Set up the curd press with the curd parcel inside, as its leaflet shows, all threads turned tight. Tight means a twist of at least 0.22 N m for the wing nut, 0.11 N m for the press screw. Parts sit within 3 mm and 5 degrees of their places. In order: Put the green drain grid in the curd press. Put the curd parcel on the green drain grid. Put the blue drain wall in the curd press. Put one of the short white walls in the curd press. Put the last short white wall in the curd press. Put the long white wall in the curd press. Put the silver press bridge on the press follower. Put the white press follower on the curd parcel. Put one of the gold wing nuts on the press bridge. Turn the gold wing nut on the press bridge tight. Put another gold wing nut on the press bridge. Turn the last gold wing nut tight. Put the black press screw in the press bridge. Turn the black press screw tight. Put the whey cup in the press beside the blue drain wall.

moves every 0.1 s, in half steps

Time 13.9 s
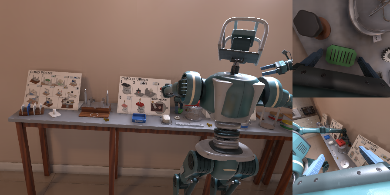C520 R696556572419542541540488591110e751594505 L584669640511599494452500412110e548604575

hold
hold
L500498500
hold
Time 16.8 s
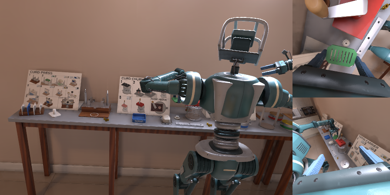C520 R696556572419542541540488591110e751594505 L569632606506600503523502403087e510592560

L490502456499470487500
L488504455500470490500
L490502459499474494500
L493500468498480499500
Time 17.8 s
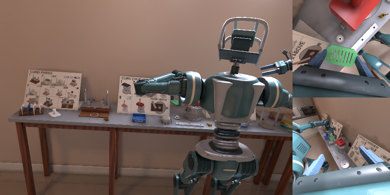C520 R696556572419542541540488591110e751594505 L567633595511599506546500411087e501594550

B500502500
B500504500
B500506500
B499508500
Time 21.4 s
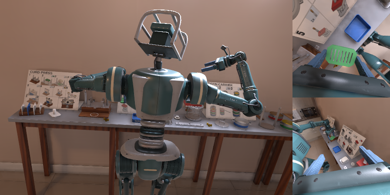C520 R595556564419542542541488591110e650594497 L466633589511599506546500411087e400594544

B498540499
B498540500
B498541500
B499540500
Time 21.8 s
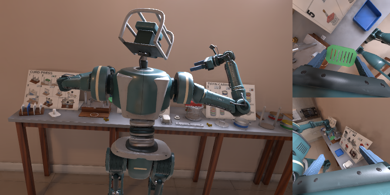C520 R577556563419542542541488591110e632594496 L448633587511599506546500411087e382594543

B499539499
B498539499
B498539500
B498538500
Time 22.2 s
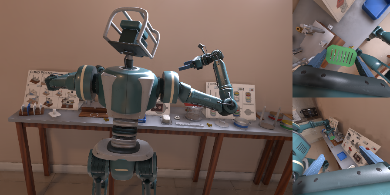C520 R560556562419542542541488590110e614594494 L431633586511599506545500411087e365594542

B498538500
B498537500
B498537499
B498536499
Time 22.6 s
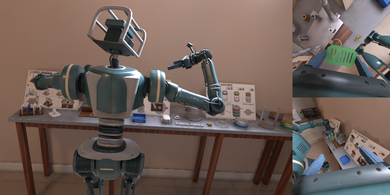C520 R543556561420542542541488590110e597594493 L414633585511599506545500411087e348594541

B499535500
B499534500
B499533500
B498532500
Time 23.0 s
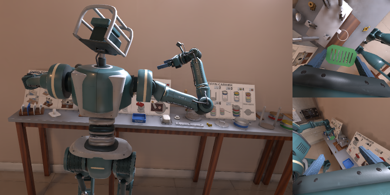C520 R528556560420542542541488590110e582594492 L399633585511599506545500411087e332594540

B498532499
B498531499
B499530500
B499528500
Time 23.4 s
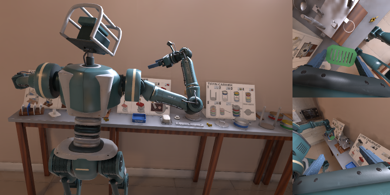C520 R514556559420542542541488590110e568594491 L385633584511599506545500411087e319594539

B499527500
B499526500
B499524500
B499523499
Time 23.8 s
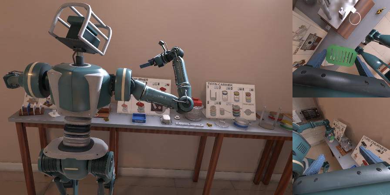C520 R502556558420542542541488590110e556594490 L373633583511599506545500411087e307594539

B499522499
B499520500
B499519500
B499517500
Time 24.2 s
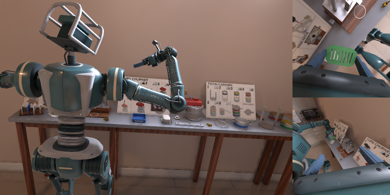C520 R493556557420542542541488590110e547594490 L364633583511599506545500411087e298594539

B499516500
B499514500
B499513500
B500511500
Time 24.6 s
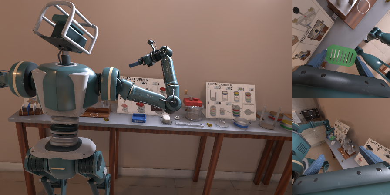C520 R487556557420542542541488590110e541594489 L358633582511599506545500411087e291594538

B500510500
B500508500
B499506500
B499505500
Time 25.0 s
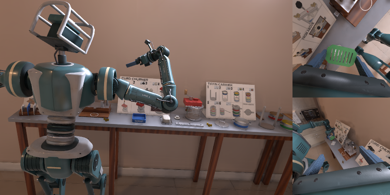C520 R483556557420542542541488590110e537594489 L354633582511599505545500411087e288594538

hold
hold
hold
hold
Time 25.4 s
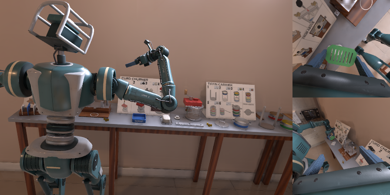C520 R482556557420542542541488590110e536594489 L354633582511599506545500411087e287594538

hold
R507510497498508499500 L517492507500494500500
R516520494497516498500 L539482518500486500500
R527532490494524498500 L560472530500476500500
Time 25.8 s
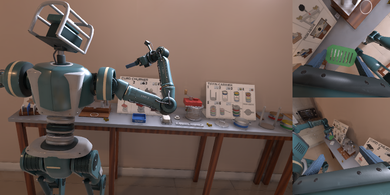C520 R484558556423543547547488588110e535597488 L358631584510599506550500413087e291594542

R532540486492530497500 L575468536500470500500
R536544484492532497500 L584462540500468500500
R538546485491534496500 L586460541500466500500e583472563
R537548482492536494500 L588460542501466498500e578456555
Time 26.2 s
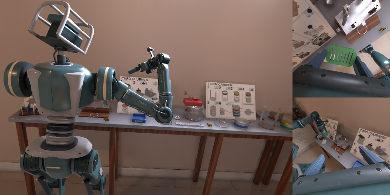C520 R492568553437548561567492574110e531608482 L375623593508599508569500428087e307591556

R537546482492534494500 L588460542503466500500
R537546482491534496500 L587462540501466498500e586454541
R540548482491536496500 L589462541501466498500e591444535
R540546482491536496500 L583466542500466500500
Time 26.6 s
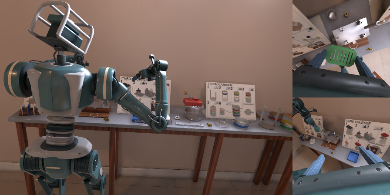C520 R501579549457554573584494554110e524617475 L395614603506599510586500449087e327580566

R538544480492534497500 L580476539501466498500
R539546483492534497500 L569498534503464500500
R538544488491534496500 L552520527503464500500
R536544494490536497500 L539546520501464498500
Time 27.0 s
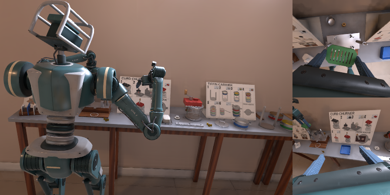C520 R510589545479559578595494530110e516623468 L410613610503599512597500475087e345576569

R534542500493536500500e473512469 L525568513501466498500
R535542505493536500500 L513586509501468498500
R535540510492534501500 L505590503500474500500
R535538517493534503500 L500578500500484500500
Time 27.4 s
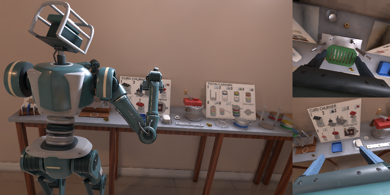C520 R518598547500564577600496503110e512626462 L414631613500599512600500499087e350584568

R533538523492536504500 L498558499
R531534529494536505500 L498528499500498500500
R530534534494534505500 L500508500
R529534538494534505500
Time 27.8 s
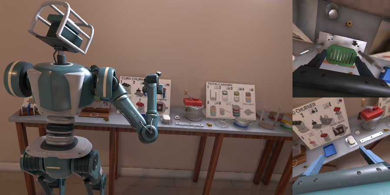C520 R525607553518569570597499476110e513624462 L414639612500599512600500502087e350588568

R528534540494536505500
R528532540495536507500
R528532540494536508500
R527534538493534507500
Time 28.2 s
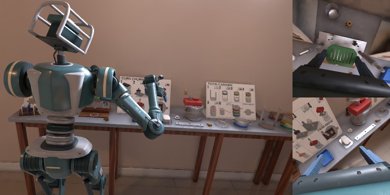C520 R531614562532573560587502450110e521619469 L414639612500599512600500502087e350588568

R527534538494534505500
R527534538495536507500
R527536538494536508500
R524534539494534508500
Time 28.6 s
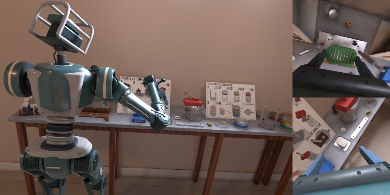C520 R537622571543578545570503429110e528612480 L414639612500599512600500502087e350588568

R522534538493534507500
R522534538493534507500e530448555
R522534538494534508500
R519536535494532508500
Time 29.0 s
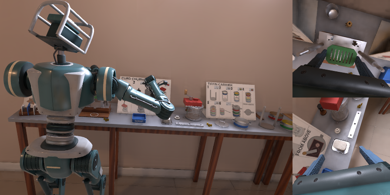C520 R542630580549583528548502412110e534601493 L414639612500599512600500502087e350588568

R519536533495532507500
R518538530497534508500
R515542528496534509500
R509552521497532508500e483528549
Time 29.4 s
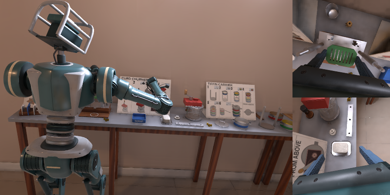C520 R547639586549586512522500403110e532604506 L414639612500599512600500502087e350588568

R505558511498528506500e491508530
R508558503499518504500e494508513
R510552503
R507532500
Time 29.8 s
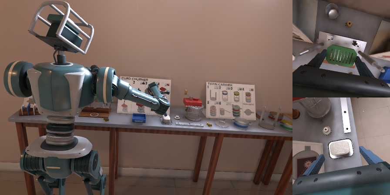C520 R549651587548588504508500400110e530606511 L414639612500599512600500502087e350588568

R501510498500500500500
hold
R499498502
hold
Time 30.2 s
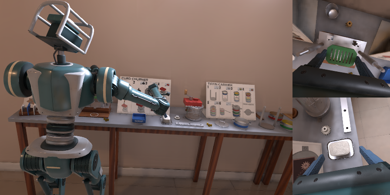C520 R549652587548588504508500400110e530607511 L414639612500599512600500502087e350588568

R500500500
hold
hold
L501514506
R502500501 L502530511498498499500
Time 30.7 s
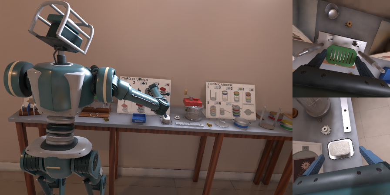C520 R549652587548588504508500400110e530607511 L414640613500599512600500502087e350589568

R507506505500502500500 L501540508
R511512508500504500500 L502546504
R513514509500506500500 L502548501
R513516509 L500546500
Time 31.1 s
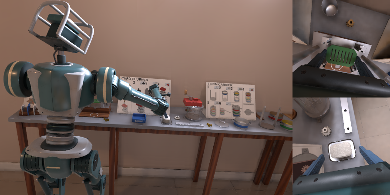C520 R551654589548588502505499400110e529608513 L414650614500599511600500503087e352593567

R514528505 L500536500
R512540501 L500524500
R510542500
R509534501 L500504500
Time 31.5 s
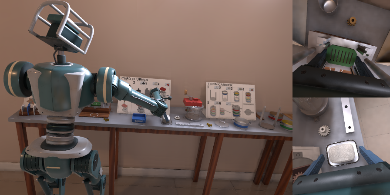C520 R554662589548588502505500400110e527610513 L414655614500599511600500503087e352596566

R504520501
R502508501
R500500500500502500500
R500500500500502500464
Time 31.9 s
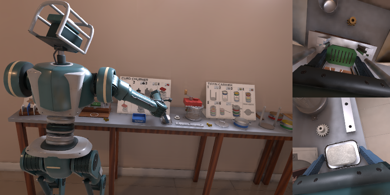C520 R555665589548588502504500400110e526611514 L414655614500599511600500503087e353596566

hold
hold
hold
hold
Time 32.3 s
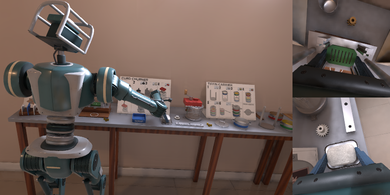C520 R555665589548588502504500400079e526611514 L414655614500599511600500503087e353596566

hold
hold
hold
L500502500500500500510
L500502500500500500508
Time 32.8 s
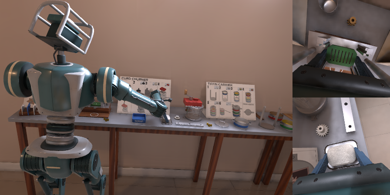C520 R555665589548588502504500400077e526611514 L414655614499599511600500503090e353596566

hold
hold
R500496500 L500498500
R497478500 L500480500
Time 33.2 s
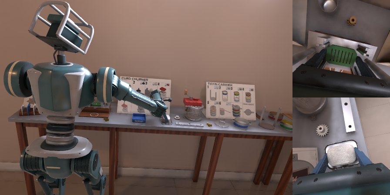C520 R555664589548588501504499400077e526611514 L414655614499599511600500503095e353596566

R490458503500496500500 L500458500500500500460
R463448508500488500500 L500432500500500500460
R433446512500482500500 L499412502500500500460
R412450517500476500500 L494402498500500500460
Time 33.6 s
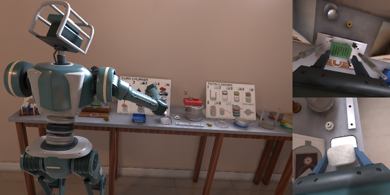C520 R544653592547588507515500401077e528608513 L414638614500599511600500503064e351589568

R406458519500474500500e498496513 L486402495500498500462
R403462520500474500500e498490520 L471406492
R400460520500472500500e498486528 L452414488503496500500
R400460520500472500500e496484534 L429440482504494501500
